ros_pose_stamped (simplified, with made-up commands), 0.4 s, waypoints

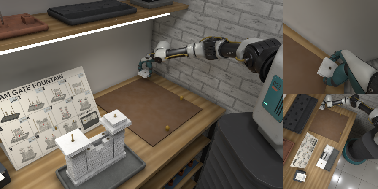R 271 -815 878, 0 0 -100, 58 -81 0, 59, tips 15 10 124, 23 84 125, 6 84 125, -10 43 56, -22 41 51. Base. Camera 549 431 1575, -17 -81 -56, -98 17 6
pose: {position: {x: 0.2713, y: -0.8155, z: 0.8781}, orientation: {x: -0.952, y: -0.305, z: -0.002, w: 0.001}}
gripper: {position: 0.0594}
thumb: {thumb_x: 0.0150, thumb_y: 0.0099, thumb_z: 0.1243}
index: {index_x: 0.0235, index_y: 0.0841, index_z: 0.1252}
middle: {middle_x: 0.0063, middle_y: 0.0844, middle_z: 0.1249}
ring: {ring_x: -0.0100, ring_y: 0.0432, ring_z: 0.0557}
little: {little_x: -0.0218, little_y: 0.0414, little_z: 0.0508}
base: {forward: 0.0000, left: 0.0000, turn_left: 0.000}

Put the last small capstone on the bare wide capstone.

pose: {position: {x: 0.3196, y: -0.7636, z: 0.8894}, orientation: {x: -0.928, y: -0.372, z: 0.019, w: 0.027}}
gripper: {position: 0.0445}
thumb: {thumb_x: 0.0162, thumb_y: 0.0310, thumb_z: 0.1221}
index: {index_x: 0.0226, index_y: 0.0727, index_z: 0.1243}
middle: {middle_x: 0.0061, middle_y: 0.0739, middle_z: 0.1231}
ring: {ring_x: -0.0102, ring_y: 0.0435, ring_z: 0.0555}
little: {little_x: -0.0213, little_y: 0.0414, little_z: 0.0507}
base: {forward: 0.0001, left: -0.0001, turn_left: 0.000}
